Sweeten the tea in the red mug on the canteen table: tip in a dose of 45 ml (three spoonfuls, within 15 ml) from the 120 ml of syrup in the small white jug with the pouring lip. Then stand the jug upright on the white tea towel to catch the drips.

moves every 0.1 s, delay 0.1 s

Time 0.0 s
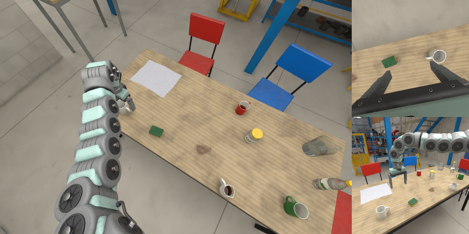C565 R429691358500600500415500553110e441608305

hold
B497500496
B490500486
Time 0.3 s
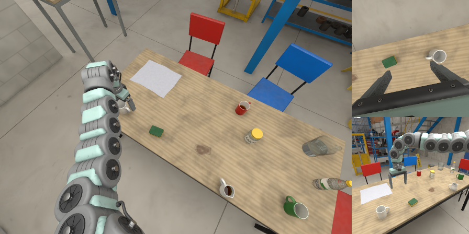C565 R429691358500600500415500553110e441608305

B481500472
B472499458
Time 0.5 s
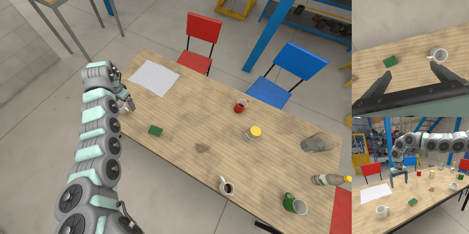C565 R429690358500600500415500553110e441608305

B464498447
B457497438
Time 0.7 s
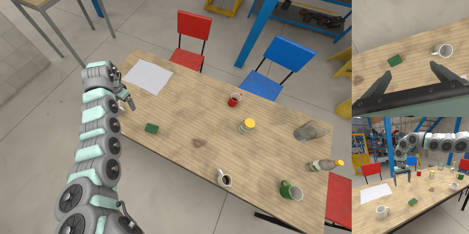C565 R429690358500600500415500553110e441608305

B452495431
B450492427
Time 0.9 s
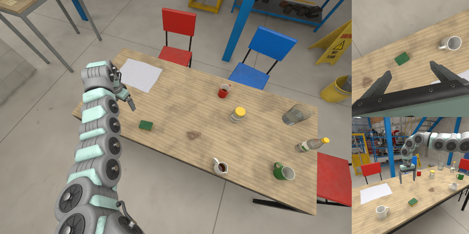C565 R429690358500600500415500553110e439607306

B451491427
B453492430
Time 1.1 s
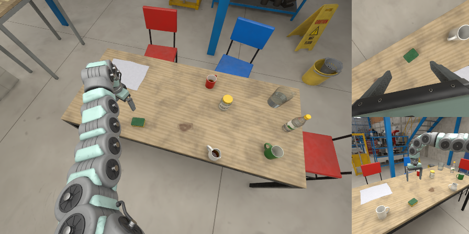C565 R429691358500600500415500553110e441607305

B456493435
B461493442
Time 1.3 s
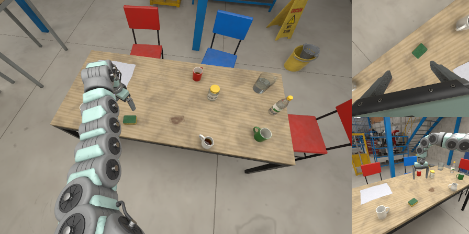C565 R429691358500600500415500553110e439607306

B468494452
B476495465
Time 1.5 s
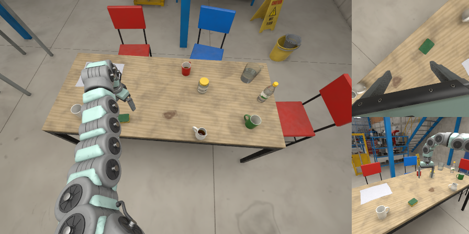C565 R429691358500600500415500553110e440607306

B485497479
hold
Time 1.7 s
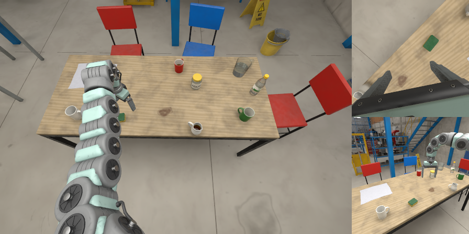C565 R429691358500600500415500553110e441608305

hold
hold
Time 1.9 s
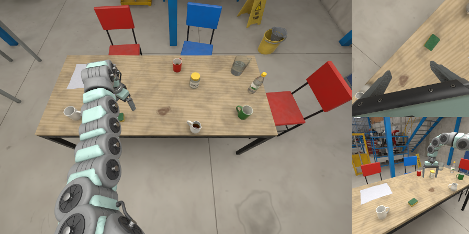C565 R429690358500600500415500553110e441608305

hold
hold
R512496499498494501500e509497503
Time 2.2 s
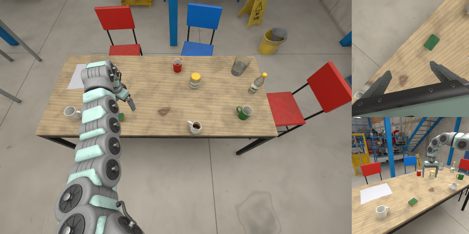C565 R429691358500600500415500553110e441608305

R526491499496487502500e515487507
R541487500494481502500e518474514
